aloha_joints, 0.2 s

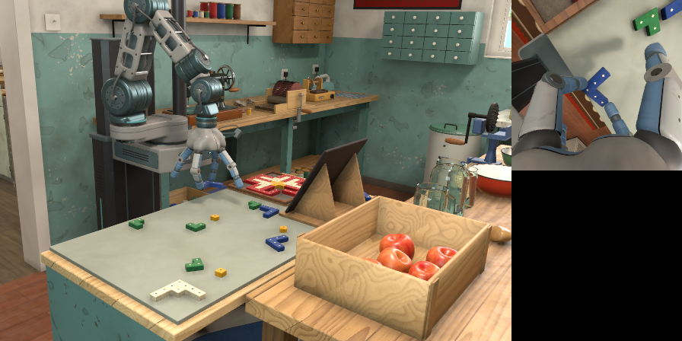R joints 84 -101 9 136 1 34 88, 336 -90 76, 0 -1 -100, 31 -95 1, 51, tips 0 -35 157, 106 0 151, 0 34 157, -105 0 151. Torso joints 587. Base. Camera 1306 -1052 507, -61 74 -28, 77 64 3
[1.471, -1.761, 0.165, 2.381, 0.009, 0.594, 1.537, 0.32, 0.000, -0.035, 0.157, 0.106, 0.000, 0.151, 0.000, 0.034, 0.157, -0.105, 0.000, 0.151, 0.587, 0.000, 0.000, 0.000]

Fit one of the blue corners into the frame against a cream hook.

[1.434, -1.791, 0.159, 2.378, 0.000, 0.601, 1.446, 0.23, 0.000, -0.030, 0.156, 0.106, 0.000, 0.152, 0.000, 0.026, 0.154, -0.105, 0.000, 0.152, 0.587, 0.000, 0.000, 0.000]
